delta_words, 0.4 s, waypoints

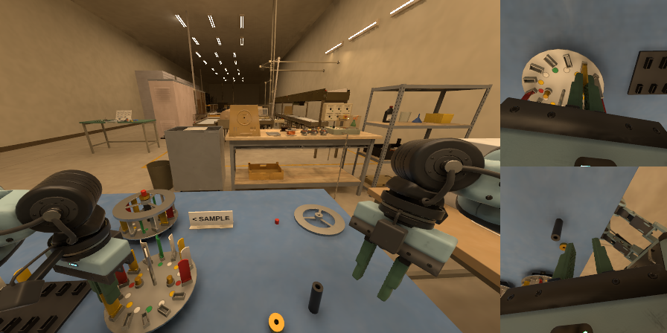R 204 279 195, -24 96 -13, 53 1 -85, 28. L -267 337 210, -1 100 0, -98 -1 19, 5. Base. Camera 433, 0 35 94, 100 0 0

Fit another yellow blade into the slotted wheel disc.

R right 0 L down 4 tipaway 0 close 5 B500500500
